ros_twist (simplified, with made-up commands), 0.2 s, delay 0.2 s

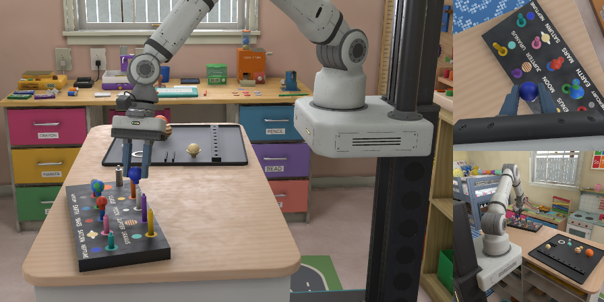R 614 372 123, 10 32 -94, 96 -28 0, 31. Base. Camera 527 1598 553, -9 -95 -30, -100 9 1

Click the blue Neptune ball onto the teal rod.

twist: {linear: {x: 0.056, y: 0.220, z: -0.007}, angular: {x: 0.02, y: 0.00, z: 0.33}}
gripper: {position: 0.000}
cmd_vel: {linear: {x: 0.000, y: 0.000}, angular: {z: 0.00}}
